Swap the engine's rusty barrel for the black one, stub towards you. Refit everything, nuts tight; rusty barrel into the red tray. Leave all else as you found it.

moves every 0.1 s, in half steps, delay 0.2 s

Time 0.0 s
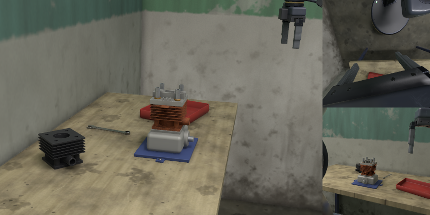C516 R610545623501600499506499400110e655454562

hold
R496500495
R490502485
R479504467
R469506450
R459508435
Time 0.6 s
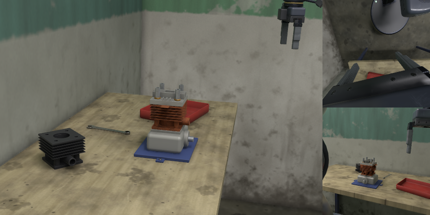C516 R607546620501600499506499400110e656454561

R451510426
R447512421500502503500
R447512419
R447512419
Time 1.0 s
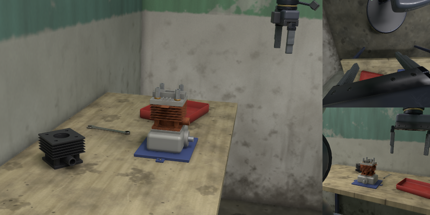C516 R599548607501600500506500400110e656453558

R447512419
R449512420
R453510425
R457508436498502501500
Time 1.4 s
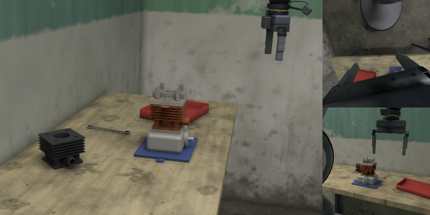C516 R587551589500600500505500400110e655453556

R465508448
R476506463
R485502476
R492500488
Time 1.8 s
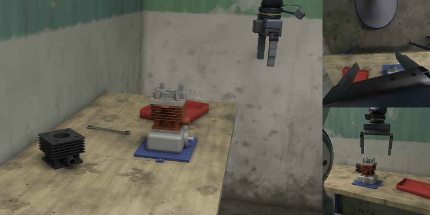C516 R579553576500600500504500400110e650454556

hold
hold
R501500502
hold
hold
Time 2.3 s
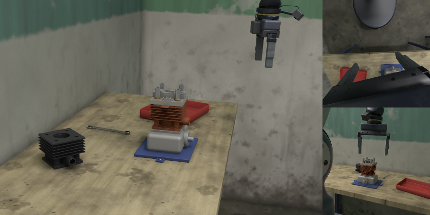C516 R577553574500600500504500400110e649454555

B505503497
B514509493
B524515489
B532520485
B539524482
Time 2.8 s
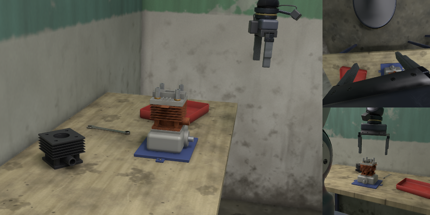C516 R574553573500600500503500400110e646454554

B546528479
B552531476
B555533474
B556533473
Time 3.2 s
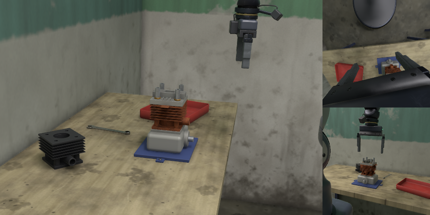C516 R555553566500600500496500400110e624454542

B556534473
B556534474
B553532475
B549529477
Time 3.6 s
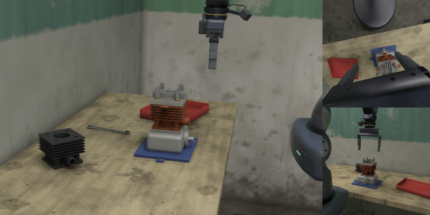C516 R535553561500600500489500401110e606454533

B543526479
B535522483
B527517487
B518512491
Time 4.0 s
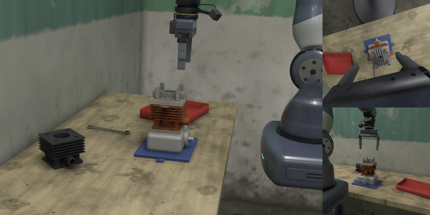C516 R516553557500600500482500402110e584454524

B509506495
hold
hold
hold
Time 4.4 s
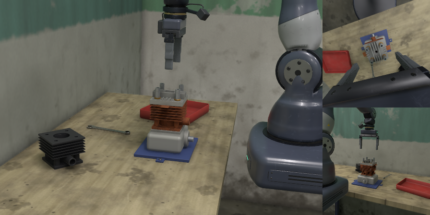C516 R509553556500600500480500402110e575454521

hold
hold
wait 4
R492500497500504500460
R481500492500508500460
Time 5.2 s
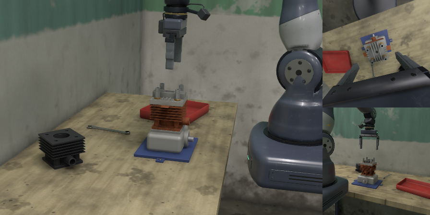C516 R510553556500600500480500402110e575454521

R464500485500514500460
R453502480500522500460
R457516482500528500460
R468532487499530502460
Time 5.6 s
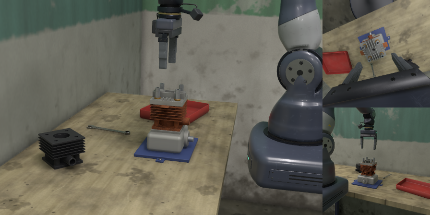C516 R504553554500600500472500404084e572454521

R481542492499526502460
R491544496500518500464
R498534499500512500500
R502522501500514500500
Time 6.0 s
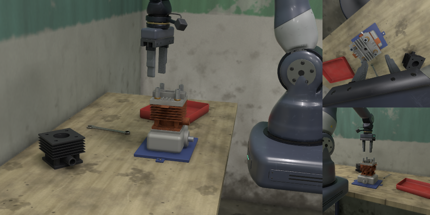C516 R498561551500600500452500412044e563457524

R502510501499546502500
R500502500499584502500
R500498500500604500500
R502498501500606500500
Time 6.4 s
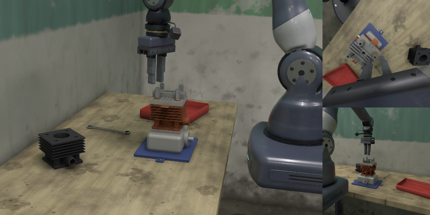C516 R498565551500600500431500428026e561457525

R502500501499606502500
R502498501499606502500
R500498500499606502500
R500500500500606500500
